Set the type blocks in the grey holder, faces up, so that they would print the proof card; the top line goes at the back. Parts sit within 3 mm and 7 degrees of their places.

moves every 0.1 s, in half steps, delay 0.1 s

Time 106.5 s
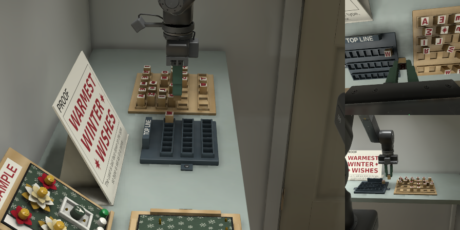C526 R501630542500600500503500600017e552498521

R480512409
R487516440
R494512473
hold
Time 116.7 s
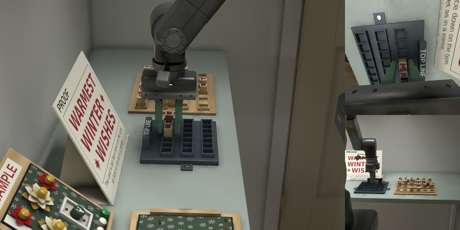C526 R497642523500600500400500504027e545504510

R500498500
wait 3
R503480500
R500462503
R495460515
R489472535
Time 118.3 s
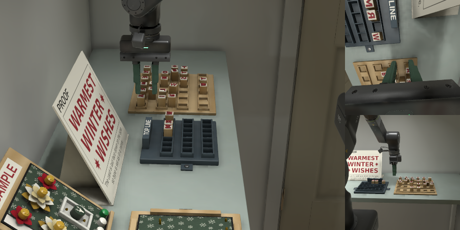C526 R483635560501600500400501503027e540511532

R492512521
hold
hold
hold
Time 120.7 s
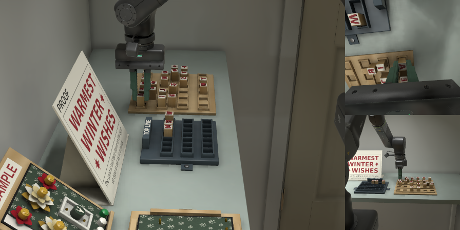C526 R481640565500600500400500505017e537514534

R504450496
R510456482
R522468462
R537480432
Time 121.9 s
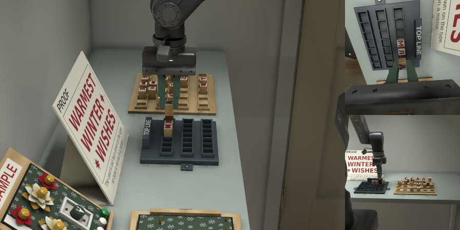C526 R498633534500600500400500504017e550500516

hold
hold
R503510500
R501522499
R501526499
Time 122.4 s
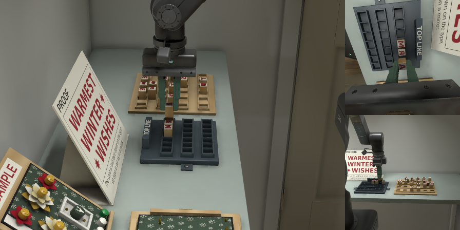C526 R498635534500600500400500504017e548501516

R501522499
R503520500
R501516501
R501514501
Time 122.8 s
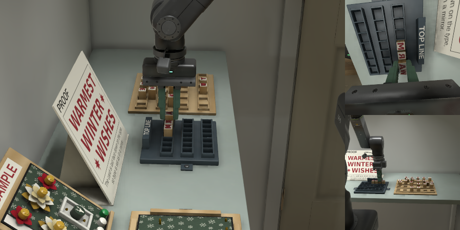C526 R498640534500600500400500504017e545503516

R501512499
R501508499
hold
hold
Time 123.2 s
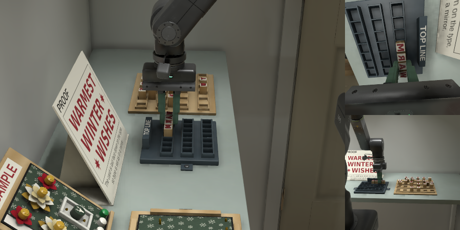C526 R498642534500600500400500504017e544505516

R503498500500500500510
R503496500
hold
hold
hold
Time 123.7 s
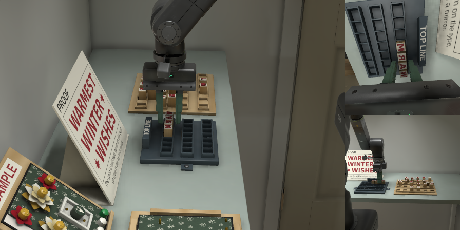C526 R498642534500600500400500504027e544504516

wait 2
R500480500
R500464503
R500462514
R494474531
R486482558
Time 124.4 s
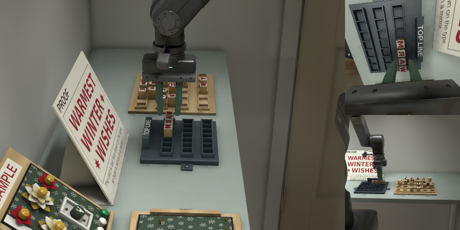C526 R497635536500600500400500504027e548501518

R481488579
R478490596
R476492603
R475496604
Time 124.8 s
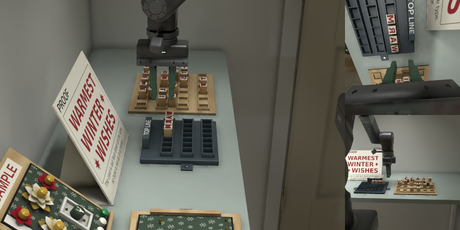C526 R493633553500600500400500504027e546504529

R475500604
R475500604
R476502603
R476506597
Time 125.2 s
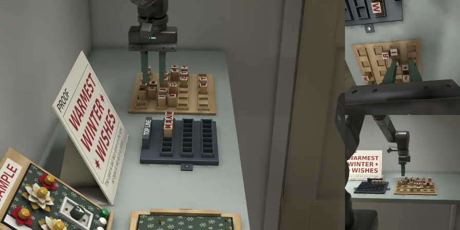C526 R487633575500600500400500504027e543511541

R479510589
R484514567
R490516542
R495510518
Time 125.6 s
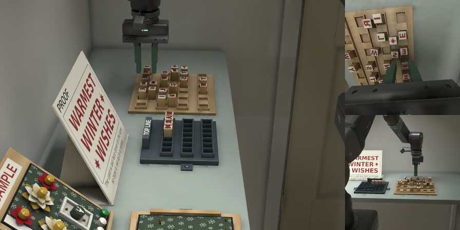C526 R483636592500600499400500504027e539518550

hold
R501498499
hold
R501500499
R501514499
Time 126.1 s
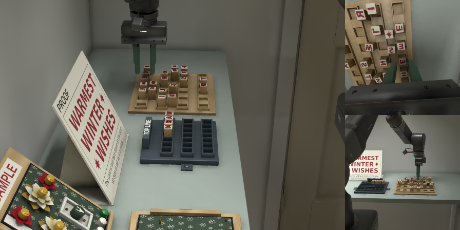C526 R482637594500600500400500504027e539519551

R501526499
R500526497
R500516497501502501483
R503510497
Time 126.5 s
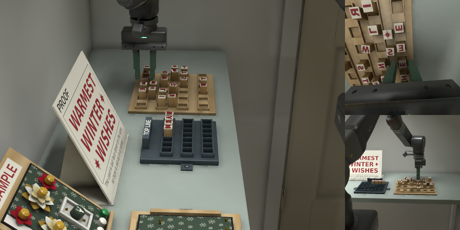C526 R482642594500600500400500504027e537522551

R503504497500500500500
hold
hold
hold
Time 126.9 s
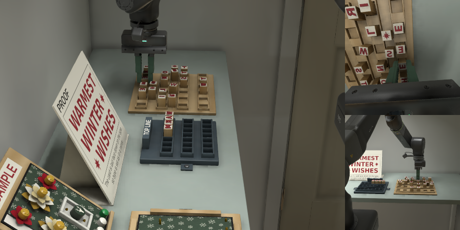C526 R482643594500600500400500505017e537522552

R501498499500500500493
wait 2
R501486499
R501470499
R503456497
R503452494
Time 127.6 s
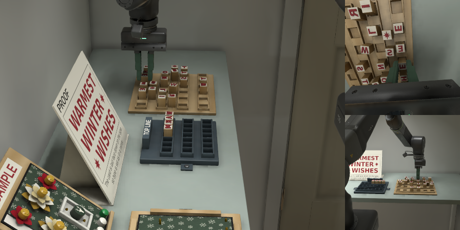C526 R482639594500600500400500505017e539519551

R505460482
R508474465
R513484438
R518488414
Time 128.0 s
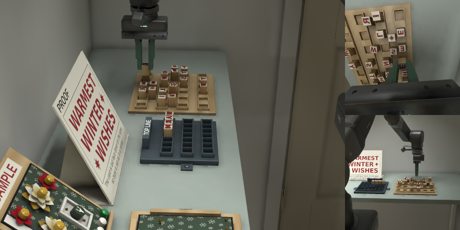C526 R483632589500600500400500505017e542513546

R523488396
R524490389
R524494386
R524496386
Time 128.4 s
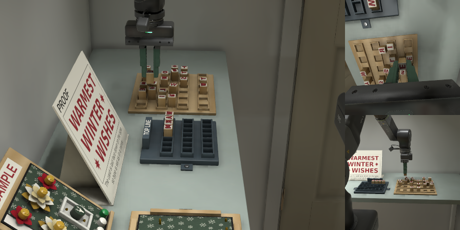C526 R488630567500600500400500505017e545505533

R523498387
R523498387
R524500386
R523502387
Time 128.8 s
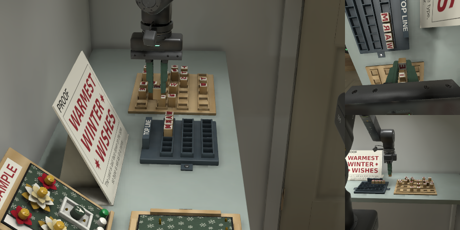C526 R492630543500600501400500505017e549500520

R523506393
R520508404499498501500
R516510430
R511512454
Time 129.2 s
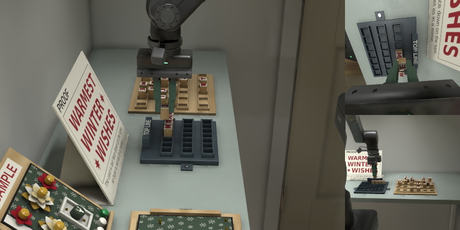C526 R496632521500600500400500504017e551499509

R506508478
hold
hold
hold
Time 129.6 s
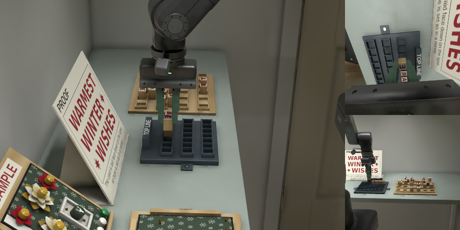C526 R497633517500600500400500504017e551499507

hold
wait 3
R501510501
R500522500
R501526499
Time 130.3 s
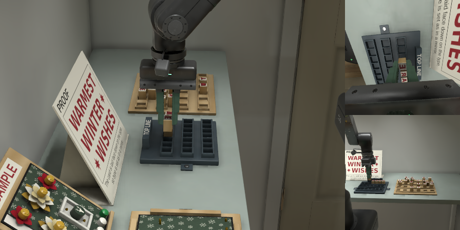C526 R497636517500600500400500504017e549501507

R501522499
R503520500
R501518501
R503514500
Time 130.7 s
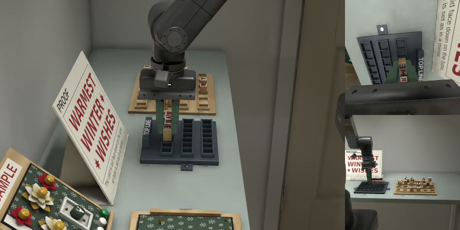C526 R497640517500600500400500504017e546503506

R503512500
hold
R501502501
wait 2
R501498501500500500510
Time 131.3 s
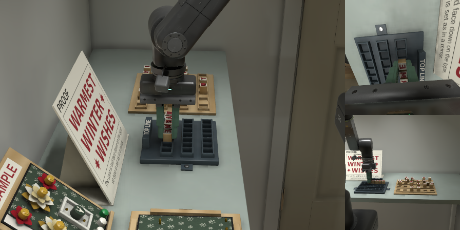C526 R497642517500600500400500504017e545504506

hold
hold
R501498499
hold
hold
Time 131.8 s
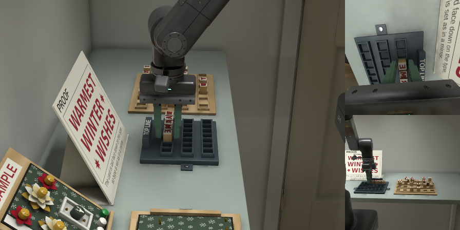C526 R497642517500600500400500504027e545504506

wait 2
R501480501
R503462503500502500500
R505462517500508500500
R506476536500516500500
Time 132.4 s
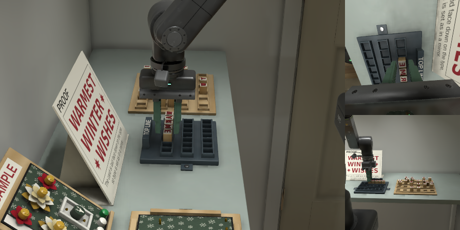C526 R497637518500600500400500505027e549501508

R508484567500530500500
R512486594500544500500
R514490611500552500500
R515492618500556500500
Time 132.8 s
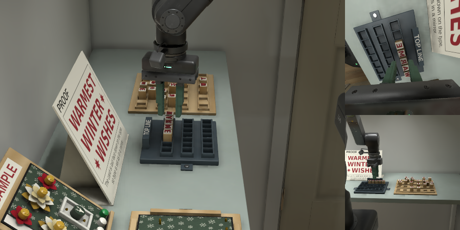C526 R499634533500600500405500530027e550499518

R515494621500558500500
R515496621501558499500
R515498621501558499500
R515498621501556501500
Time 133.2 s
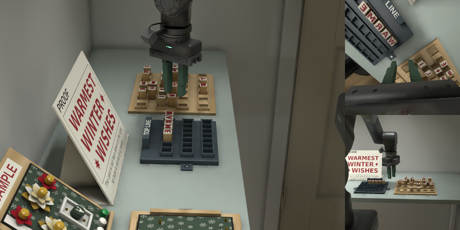C526 R502633559500600499426501567027e551501533

R515500621501556501500
R515502621501556499500
R514504619501558499500
R515504618501558499500
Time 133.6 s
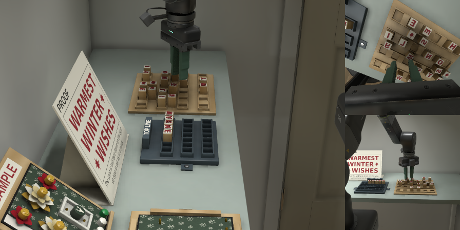C526 R505633585500600499459501591027e551505548

R515506612501554501500
R513510601501548501500
R511512575500536500500
R507512548501524499500
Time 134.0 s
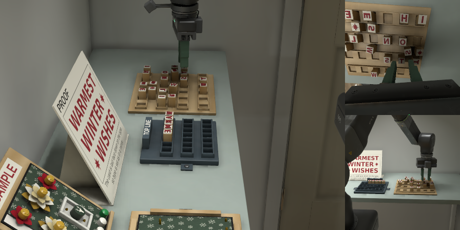C526 R507635608500600499496501600027e551512561

R504508521
hold
R501498499501500501500
hold
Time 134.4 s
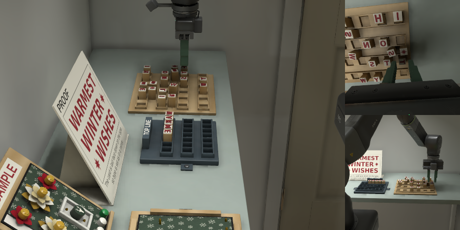C526 R508637613500600500504500600027e551513562

hold
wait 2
R502498496
hold
R502498496
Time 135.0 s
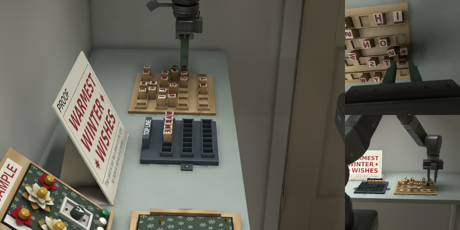C526 R508637612500600500504500600027e551513562

hold
hold
hold
R501512499
R501528499
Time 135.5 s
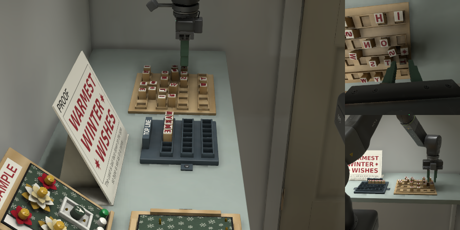C526 R508638612500600500504500600027e551513562

R501528499
R500516500500500500483
R501508499
hold
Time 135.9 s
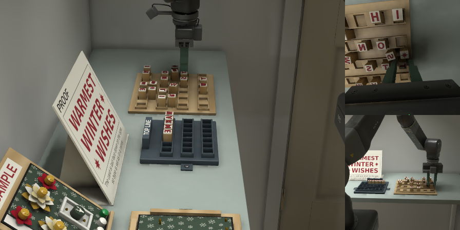C526 R508643612500600500504500600019e549516564

R503500497
hold
hold
R501500499500500500493
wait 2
R501486499
R501472499
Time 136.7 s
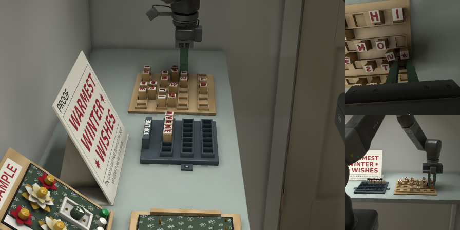C526 R508642612500600500504500600017e549516564

R501456499
R502450496
R500460483500494500500
R498476463500484500500
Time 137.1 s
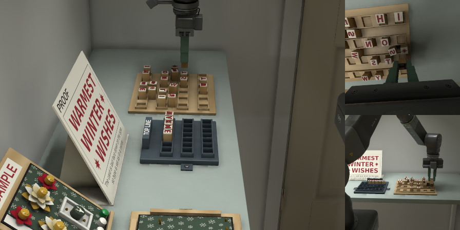C526 R508633611500600500502500600017e552511561

R495484433500472500500
R493486408500462500500
R489490389500456500500
R490492382500452500500
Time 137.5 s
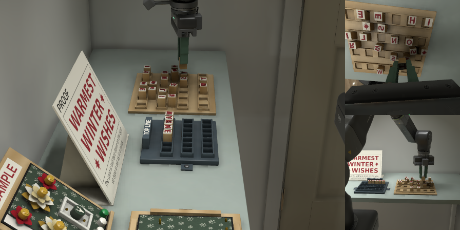C526 R506631593500600500477500597017e553505550

R491494379500450500500
R489494381499448501500
R489496381499450501500
R491496379500450500500
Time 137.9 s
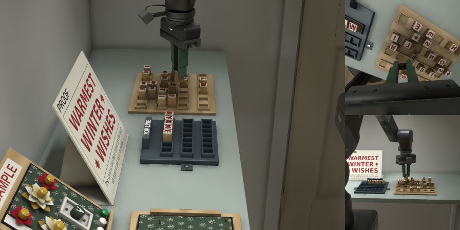C526 R503630568500600500443500582017e553500536

R489496378500450500500
R488498379499450499500
R489500381497450500500
R490502382499450501500
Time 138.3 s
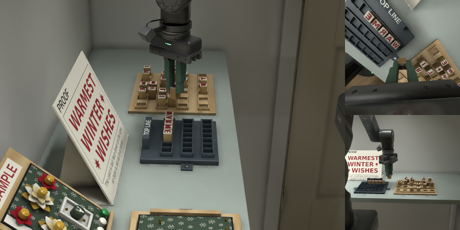C526 R500630543500600500417500555017e553498521

R489502381499450501500
R489502381500450500500
R490506388500452500500
R491508401499456499500
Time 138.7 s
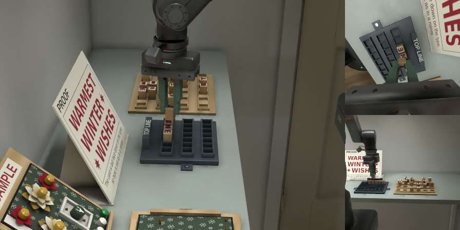C526 R498631518500600501402500521017e552498507

R494510426497468500500
R496510452499480501500
R499506476499490501500
hold
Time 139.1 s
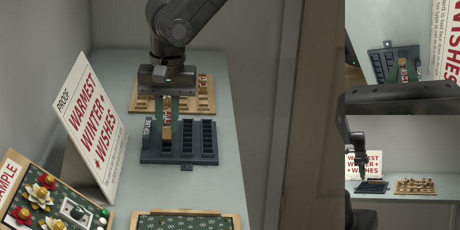C526 R497633506500600500400500504017e551499501

hold
hold
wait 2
R500500503
hold
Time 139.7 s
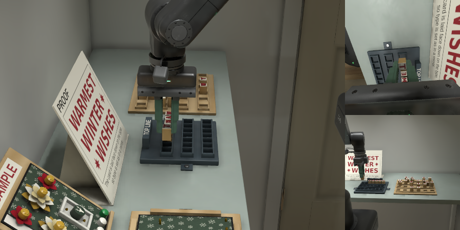C526 R497633506500600500400500504017e551500501

R503498503
hold
hold
R501512499
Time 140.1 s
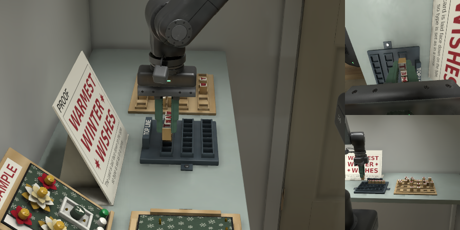C526 R497633506500600500400500504017e551499501

R501522499
R501526499
R503522500
R503520500
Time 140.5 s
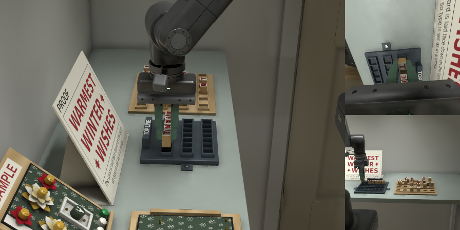C526 R497638506500600500400500504017e548502500

R501516501
R501514501
R501512501
R500508500
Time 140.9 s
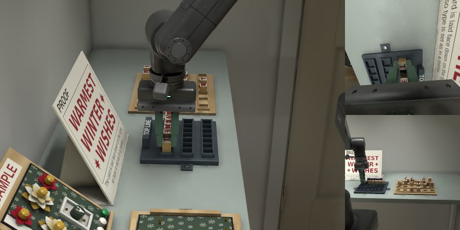C526 R497642506500600500400500504017e546504500

hold
hold
R503498500500500500510
hold
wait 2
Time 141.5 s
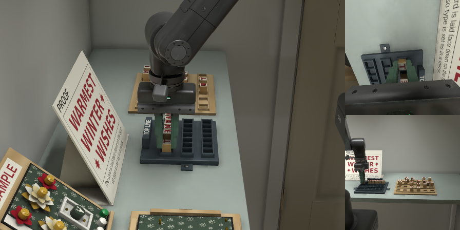C526 R497642506500600500400500504017e546505500

hold
R500498500
hold
hold
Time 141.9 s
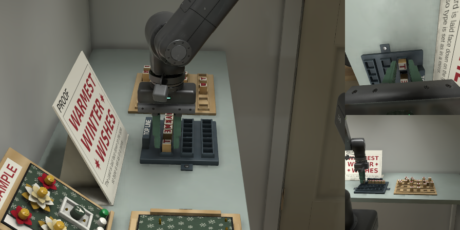C526 R497642506500600500400500504027e546505500

hold
R501480501
R503462503
R507462516
R513476534
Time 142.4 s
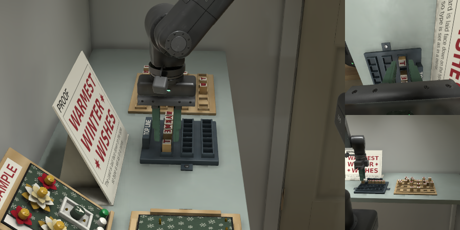C526 R497636507500600500400500504027e549501501

R521484563
R527486587
R531490603
R534492611
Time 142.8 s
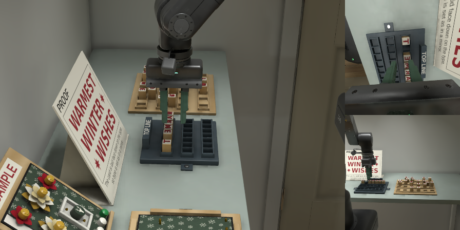C526 R502633524500600500400500504027e552498511

R534494614
R535496613
R535500613
R535502613
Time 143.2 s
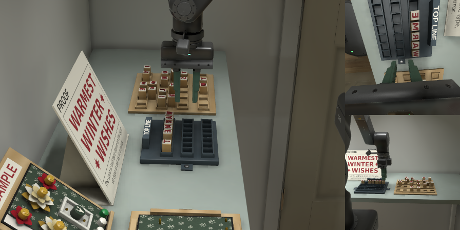C526 R509633548500600499400500504027e554497525

R534502611
R534504611
R532508607
R530510596
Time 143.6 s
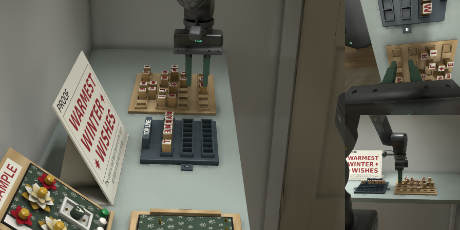C526 R516634572500600499400500504027e556498539

R522512570
R516514546
R506510521
hold
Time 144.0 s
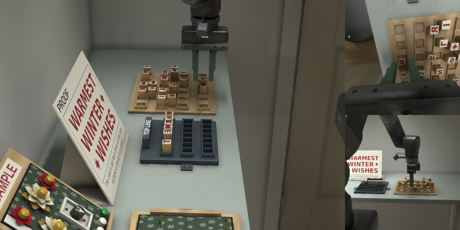C526 R519637583500600499400500504027e555501547

hold
R503498497
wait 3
R502498496
hold
